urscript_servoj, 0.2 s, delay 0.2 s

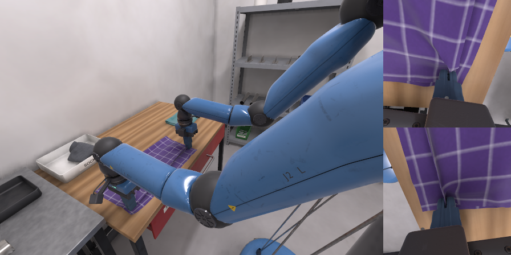R joints -4 26 71 1 -101 -85, 571 -181 855, -8 0 -100, 100 -3 -8, 2. L joints -3 28 67 0 -100 -89, 583 190 855, -8 0 -100, -100 3 8, 2. Torso joints 726. Base. Camera 211 407 1361, 43 -75 -50, -88 -48 -4
servoj([-0.0654, 0.4475, 1.2338, 0.0093, -1.7602, -1.4772]) # right
rq_move(250) # right
servoj([-0.0489, 0.4844, 1.1743, 0.0039, -1.7391, -1.5475]) # left
rq_move(251) # left
set_torso([0.726])
set_base([0.000, 0.000, 0.0000])

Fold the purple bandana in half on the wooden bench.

servoj([-0.0715, 0.3391, 1.4056, -0.0012, -1.7471, -1.4718]) # right
rq_move(151) # right
servoj([-0.0527, 0.3667, 1.3669, -0.0036, -1.7282, -1.5447]) # left
rq_move(153) # left
set_base([0.000, 0.000, 0.0001])
